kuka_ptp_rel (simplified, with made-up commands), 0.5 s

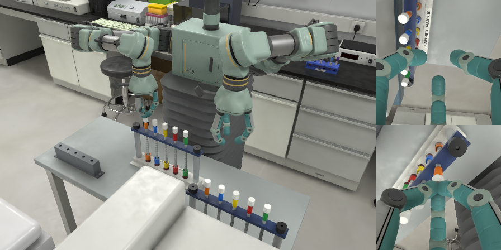R joints 104 21 -85 109 -114 115 41, 420 -38 243, 1 1 -100, -99 -17 -2, 0, tips 0 -8 147, 6 3 147, -7 3 147. L joints 132 42 -122 82 -98 115 -147, 516 316 341, 0 0 -100, -78 -62 0, 32, tips 0 24 147, 21 -12 147, -21 -12 147. Torso joints 338. Base. Camera 1139 556 831, -71 -42 -57, -51 86 1

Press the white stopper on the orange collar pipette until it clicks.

R: PTP_REL {A1 3.34, A2 -1.26, A3 0.80, A4 -2.89, A5 2.19, A6 2.01, A7 -2.22}
R: SET_thumb({thumb_x 0.0, thumb_y 0.9, thumb_z -0.9})
R: SET_index({index_x -1.0, index_y -0.5, index_z -0.8})
R: SET_middle({middle_x 1.1, middle_y -0.9, middle_z -0.9})
L: PTP_REL {A1 -0.07, A2 -0.14, A3 -0.04, A4 -0.27, A5 0.03, A6 0.04, A7 -0.16}
L: GRIP(31.5)
